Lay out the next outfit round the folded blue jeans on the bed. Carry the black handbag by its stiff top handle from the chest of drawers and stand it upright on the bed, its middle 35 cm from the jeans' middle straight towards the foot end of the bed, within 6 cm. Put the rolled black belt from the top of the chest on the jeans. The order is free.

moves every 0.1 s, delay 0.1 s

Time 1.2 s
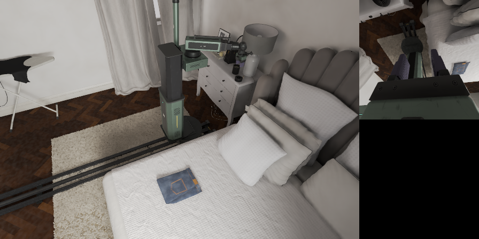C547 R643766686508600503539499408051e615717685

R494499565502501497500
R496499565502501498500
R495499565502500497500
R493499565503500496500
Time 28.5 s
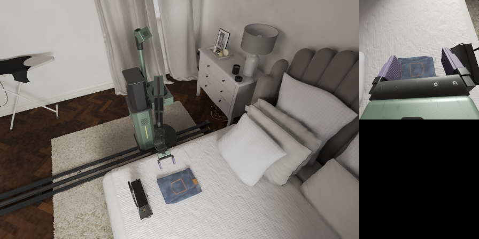C547 R478831441534558426409499458094e459803502

hold
hold
hold
hold
R508500512500498500500
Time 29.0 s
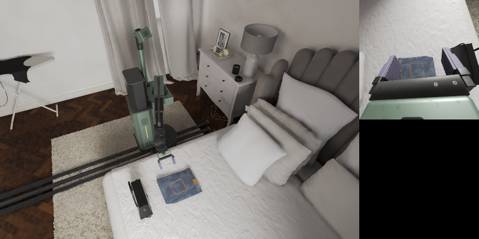C547 R478831441534558426409499458094e460803502

R516501526501496500500
R525502541501494501500
R532502551501493501500
R536502556502492501500
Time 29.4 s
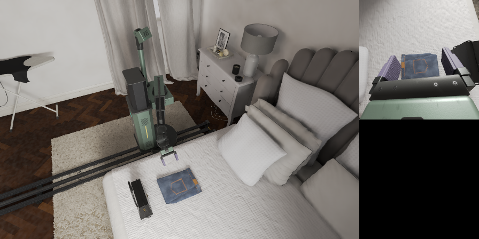C547 R485832452537559428412499453094e464803512

R535503556502492501500
R535503556502491501500
R536502557502491501500
R536502556502491500500
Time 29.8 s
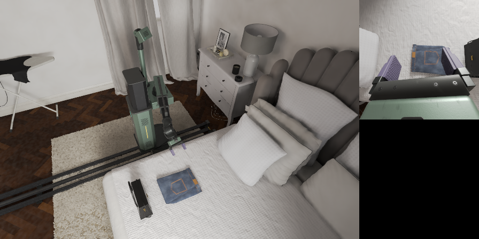C547 R501833477545561434418499443094e474803533

R535502556502491501500
R535502556501492501500
R535502557502492501500
R535503556502491501500
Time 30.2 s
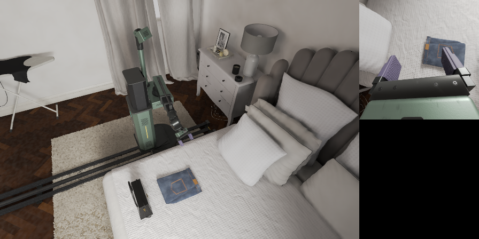C547 R517833501552562442426499433094e483803554

R536502556502491501500
R536502556502491501500
R535502557501491501500
R535502556501491501500
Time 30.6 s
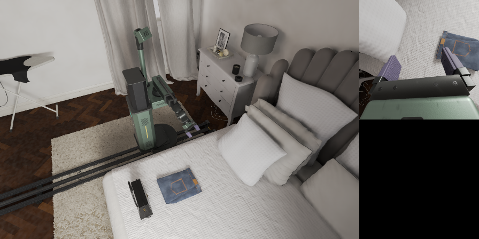C547 R533835526558565450435499424094e493803573

R536502557502491501500
R536503557502491501500
R536502557502491501500
R536502556501491501500
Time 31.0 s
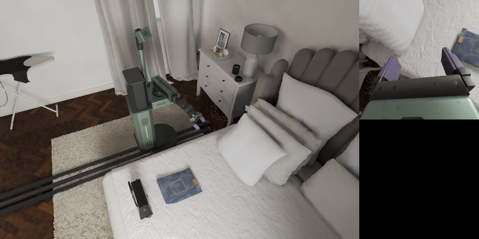C547 R548835551562567459445499416094e502803591

R535502556501491501500
R535502557501491501500
R535502557501491501500
R535503557502491502500
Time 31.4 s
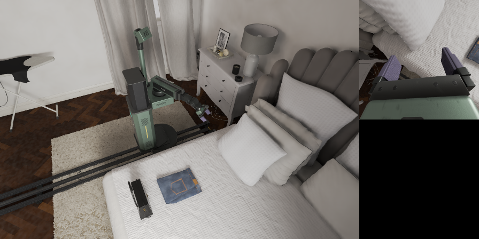C547 R564836576565568468456499410094e512803607

R535503557502491502500
R535502558501491501500
R535502558501490501500
R535502558501490501500
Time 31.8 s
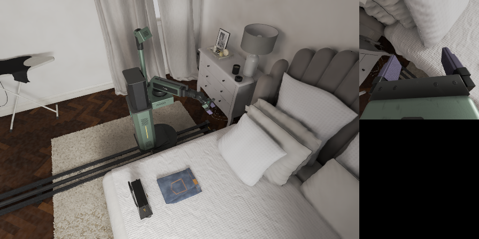C547 R579837601567571477468499405094e524803623

R535502558501490502500
R534502558501490502500
R534502558501490502500
R534502558501490502500
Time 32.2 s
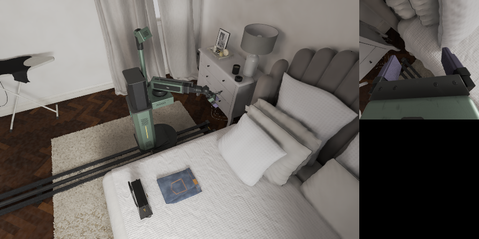C547 R594838627568573487482499402094e537803639

R533502558501490502500
R533502559501490502500
R532503559501490502500
R532503560501489502500
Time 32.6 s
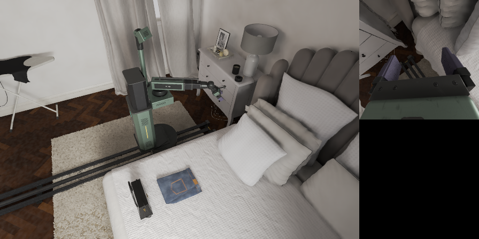C547 R609839652566575497497499400094e551803655

R532503560501489502500
R531503560500489503500
R530503560500489503500
R529502561500488503500
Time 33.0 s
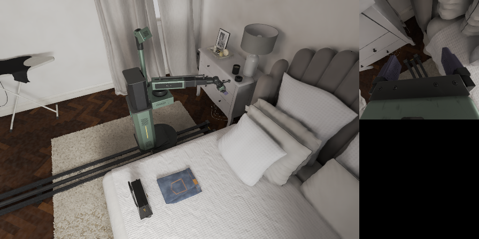C547 R622841679563578507513499401094e567803672

R529503561500488502500
R529503560500488502500
R529503559500489503500
R525502552500490503500
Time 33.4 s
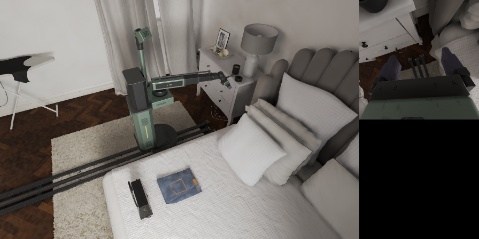C547 R635842705557580518530499405094e582803691

R520501542500492502500
R514500528500494501500
R509500516
R504500507500499500500
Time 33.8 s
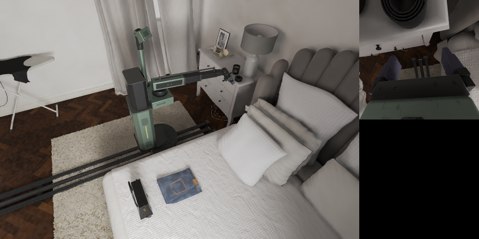C547 R644843723552582524541500409094e594803704

hold
R500500500
hold
R502500501
R510500504
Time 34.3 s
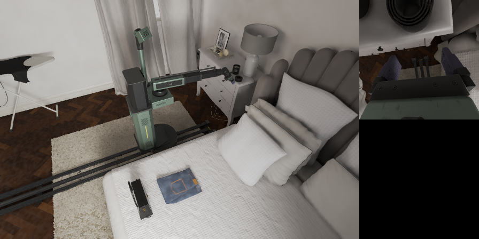C547 R645843725552582524542500409094e595803706

R519500509
R526500513500499500500
R530500515
R532500515
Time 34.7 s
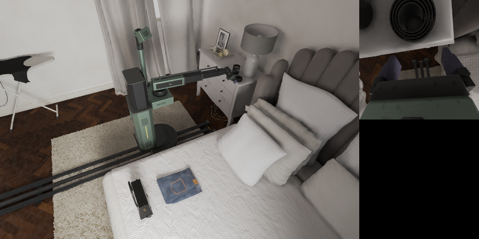C547 R652843729552582524543500409094e603803709

R531500514
R526500512
R521500510
R516500508
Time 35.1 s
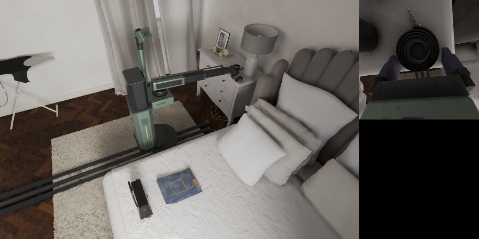C547 R665843735551582524543500410094e616803715

R511500505
R505500502
hold
R500500500500500500460
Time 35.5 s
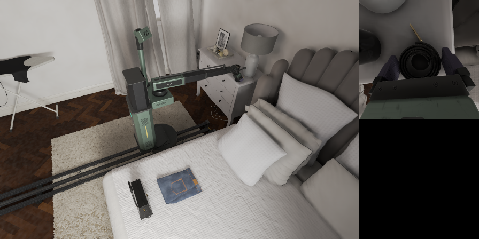C547 R670843737552582524543500410094e622803717

R500500500500500500460
R500500500500500500460
R500500500500500500460
R500500500500500500490
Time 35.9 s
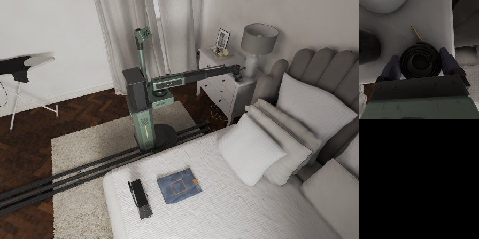C547 R671843737552582524543500410085e622803717

R500500500500500500490
R500500500500500500490
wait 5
R500497500
R500491500e499492500
R499485500e499486500
R499484500e499485500
R500488500e500489500
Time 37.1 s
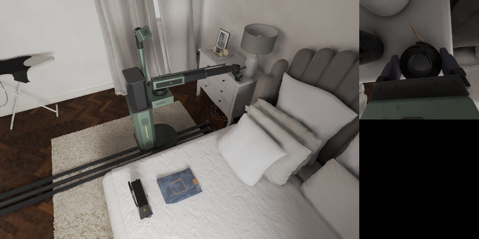C547 R670840737552582524543500410085e622799717

Re500496500
hold
hold
hold
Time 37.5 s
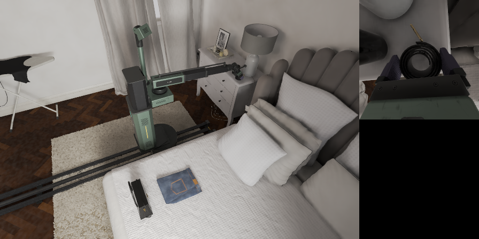C547 R671837737552582524543500410085e622796717

R491500489500502500500
R481500475500504500500
R470499461500506499500
R463500452500507500500
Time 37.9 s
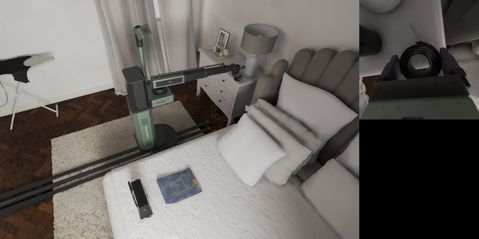C547 R665836730553582522539500408085e617797713

R460500448500507500500
R460500447500508500500
R460501448500508500500
R461501447500508500500
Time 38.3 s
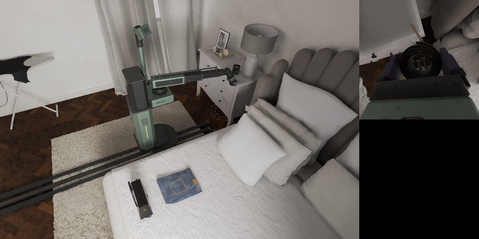C547 R647836707555582516528500404085e598797696

R462500445500509500500
R462500445500509500500
R463500445499509501500
R465500444499510501500
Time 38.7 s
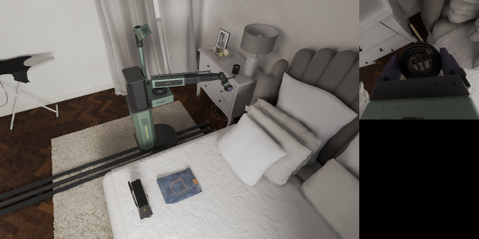C547 R630836683557582509515501401085e579797678

R466500443500510500500
R465500443500510500500
R466501443499510500500
R467501442499511500500
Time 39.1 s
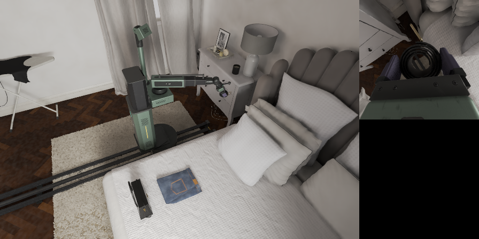C547 R614836659558582501501501400085e563797660

R467500442500511500500
R467500442500510500500
R467500441499511501500
R467500441499511501500
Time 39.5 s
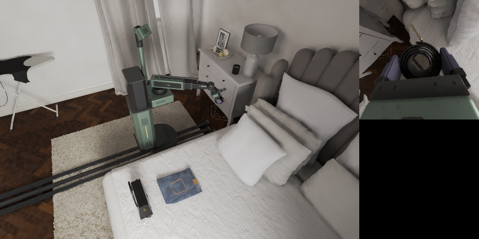C547 R599837633557582492485501401085e548797643

R468500441500511500500
R468500441500511500500
R468500441499511500500
R468499441499511501500
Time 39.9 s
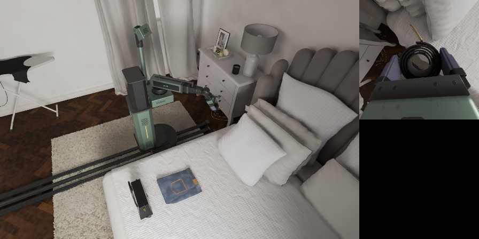C547 R584837607555582483469501405085e535797627

R469500440499512501500
R469500440500512500500
R469500440500511500500
R468500440499511501500
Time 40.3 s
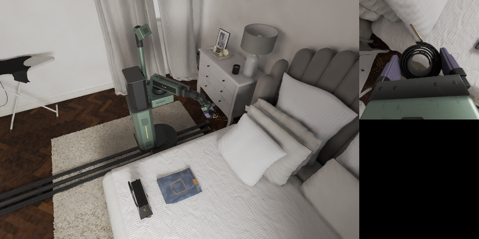C547 R569836582552582474454501411085e525797610

R468500440499512501500
R469500440500512500500
R469500440500511500500
R468500440499511501500
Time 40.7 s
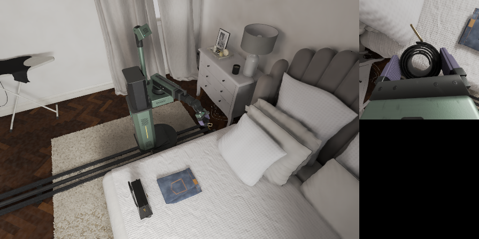C547 R555837556546582466439501421085e516797592

R468500440499512501500
R469500439499512500500
R469499439500511500500
R468500440500511500500
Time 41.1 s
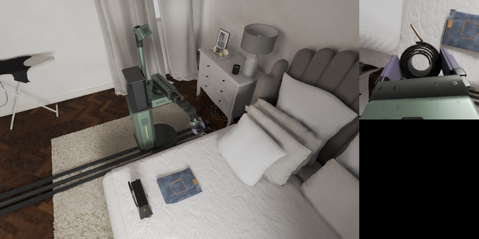C547 R541837530540582458427501432085e508797573

R468500440499512500500
R468500440499512501500
R468500439500511501500
R468500439500511500500
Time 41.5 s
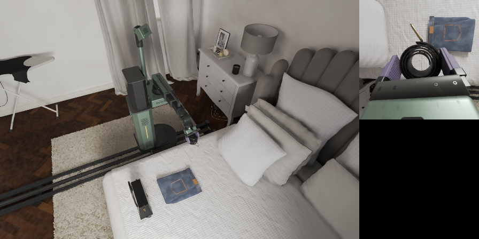C547 R526837504532582452416500445085e501797553

R467499440499511500500
R467499440499512500500
R468500440500512501500
R469500441500511501500
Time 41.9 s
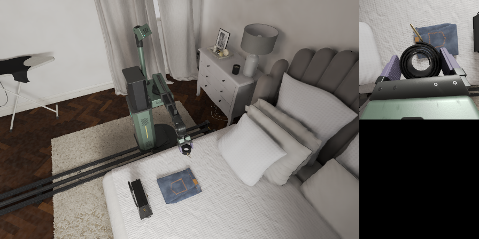C547 R511837478523582447408501460085e493797530

R471499446499510500500
R475499453500509500500
R481500464500507500500
R487500475499504500500
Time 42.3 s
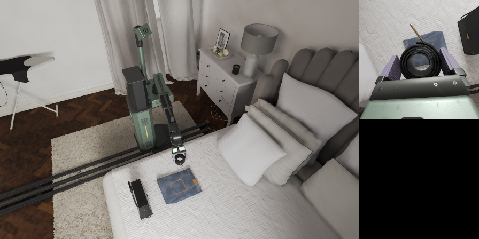C547 R499837457515582445403500474085e486797510

R494499488499502500500
R499499496
hold
hold
R500500500
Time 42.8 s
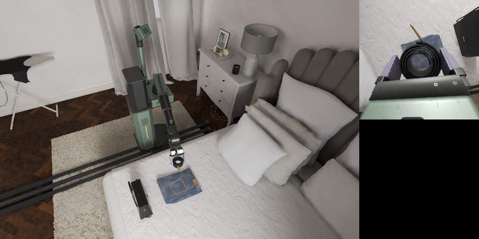C547 R497836452514581444403500477085e484797504

R500502500
R500505500e500505500
R500509500e500509500
R500512500e500512500
R500516500e500516500
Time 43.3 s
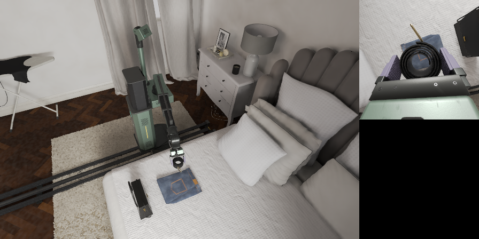C547 R497839452514582444403500476085e484799504

R500519500e500519500
R500522500e501520499
R500525500e501521498
R500528501e501522497
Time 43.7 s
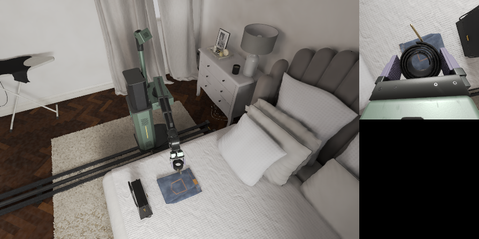C547 R497847452514582444403500476085e484807503

R500528501e501521498
R500526500e501521499
R500526500e500521499
R500525500e500521500
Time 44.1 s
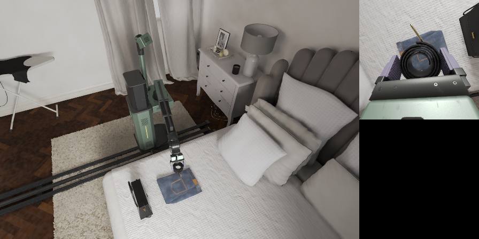C547 R497857452513583445403500476085e484817503

R500526500e500521499
R500526500e500521499
R500526500e500521499
R500526501e500521499
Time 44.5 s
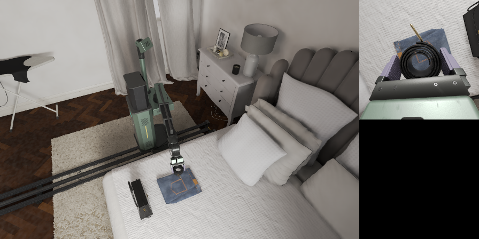C547 R497867452513583445403500476085e484827503

R500526501e500521499
R500527500e500521499
R500527500e500521498
R500525500e500521500
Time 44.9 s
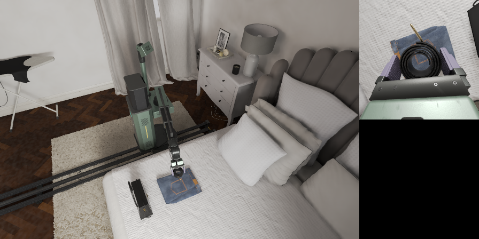C547 R497877452513583445403500476085e484837503

R500525500e500521500
R500526500e500521499
R500526500e500521499
R500526500e500521499
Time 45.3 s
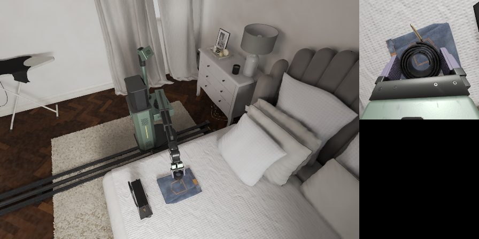C547 R497887452513583445403500476085e484847503

R500526500e500521500
R500525501e500521500
R500526501e500521500
R500526500e500521499
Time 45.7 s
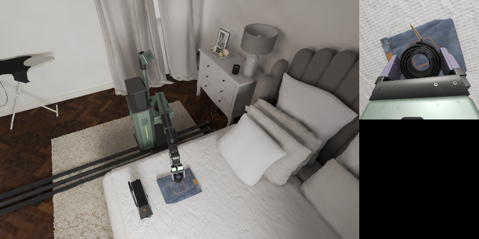C547 R497897452513582445403500476085e484857503

R500526500e500521499
R500525500e500521500
R500526500e500521499
R500526500e500521499
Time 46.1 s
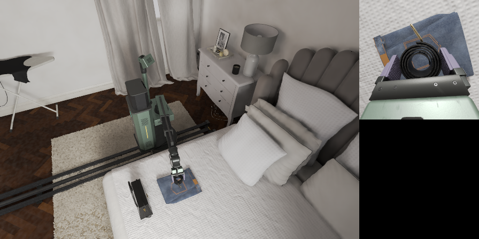C547 R497907452513582445403500476085e484867503

R500526500e500521499
R500526500e500521499
R500525500e500521500
R500522501e500521502
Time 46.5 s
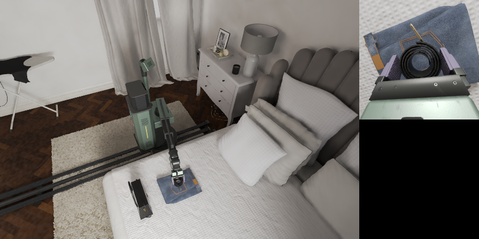C547 R497917452513583445403500476085e484877503

R500518501e499520503
R500513500e500514501
R500508500e500508499
R499504500e500504499
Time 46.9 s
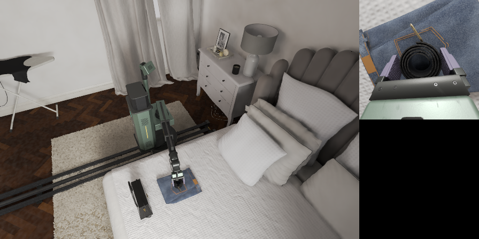C547 R497925452514582444403500476085e484885504

hold
hold
R500501500501500500510
hold
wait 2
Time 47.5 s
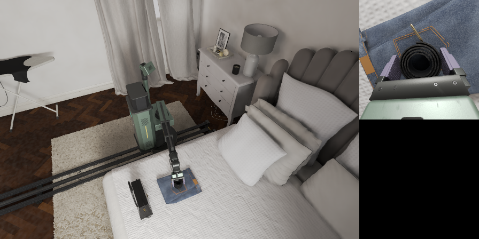C547 R497926452514581444403500476085e484886503

hold
hold
R500500501500500500500
R498498506499500500500
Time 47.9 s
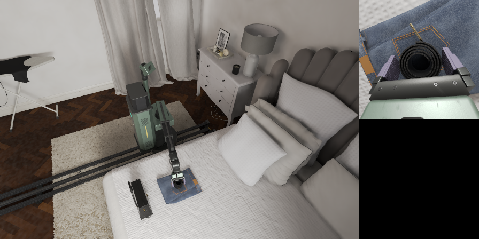C547 R497926452514582444403500476094e484887503

R497496513497500499500
R495494521494500499500
R493493528492500498500
R491489535490500497500
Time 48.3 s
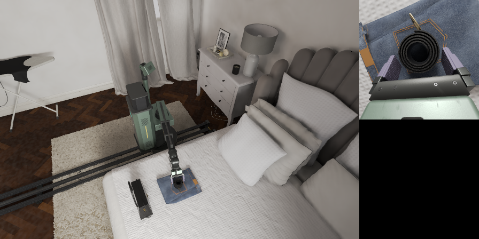C547 R495924459515578439403500476094e482886511

R489485541488500497500
R489482543486500497500
R489481542485500496500
R490480541486500496500
